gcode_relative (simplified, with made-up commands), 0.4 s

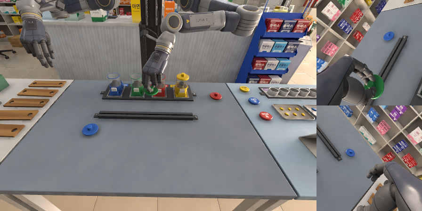R 415 -388 202, 0 0 -100, 94 33 0, 66, tips 15 6 124, 24 87 125, 6 87 125, -10 40 66, -22 39 60. L 478 15 122, 1 0 -100, -86 51 -1, 9, tips 15 -35 123, 24 -59 125, 6 -60 125, -10 -43 56, -22 -42 51. Base. Camera 982 36 445, -77 1 -64, 0 100 2

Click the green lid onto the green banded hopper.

T1 G91 G1 X0.0 Y0.0 Z0.0 A0.0 B0.0 C0.0 S66.7
T2 G91 G1 X-74.1 Y-45.2 Z23.4 A0.0 B0.0 C0.0 S0.0
T2 M100 (thumb) 0.1 0.8 0.9
